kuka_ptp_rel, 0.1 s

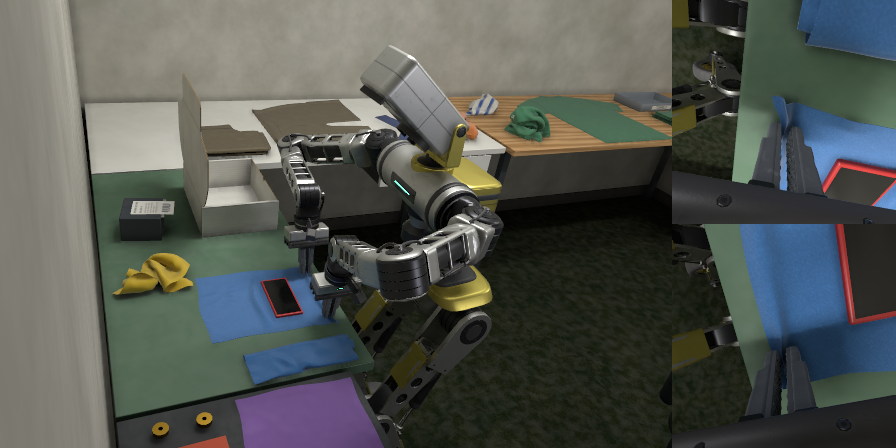R joints 63 52 -83 135 -111 81 -8, 288 -125 15, 0 17 -98, 100 -1 0, 7. L joints 99 31 -119 129 -102 56 9, 294 61 15, 0 -17 -98, 100 -1 0, 7. Torso joints 356. Base. Camera 790 1038 895, -38 -78 -50, -92 38 11

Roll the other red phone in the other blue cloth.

R: PTP_REL {A1 0.02, A2 -0.03, A3 0.01, A4 -0.06, A5 0.00, A6 0.02, A7 -0.06}
R: GRIP(4.0)
L: PTP_REL {A1 -0.02, A2 -0.09, A3 0.05, A4 -0.11, A5 0.07, A6 0.00, A7 -0.05}
L: GRIP(4.4)
